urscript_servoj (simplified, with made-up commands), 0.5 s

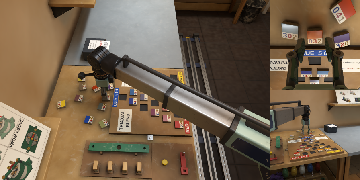R joints 33 89 187 187 0 -89 -35, 754 -449 50, 0 0 -100, 5 -100 0, 42. Torso joints 648. Base. Camera 594 131 842, 2 -60 -80, -100 -3 0
servoj([0.5691, 1.5579, 0.187, 0.187, 0.0031, -1.5548, -0.6165])
rq_move(143)
set_torso([0.648])
set_base([0.000, 0.000, 0.0000])

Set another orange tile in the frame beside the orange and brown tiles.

servoj([0.5682, 1.5237, 0.187, 0.187, 0.0032, -1.5205, -0.6158])
